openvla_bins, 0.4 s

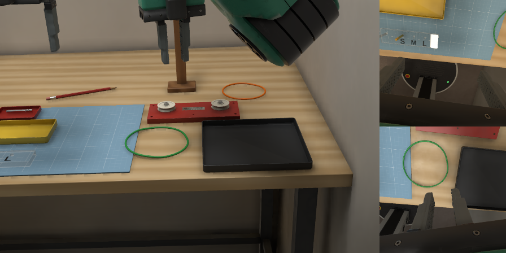R -27 -131 932, 5 89 44, 96 -16 22, 26. L -293 -143 875, 4 90 44, 100 0 -9, 110. Camera 476, -4 -90 -44

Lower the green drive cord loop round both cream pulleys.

130 159 144 128 128 128 61 129 159 144 128 128 128 255
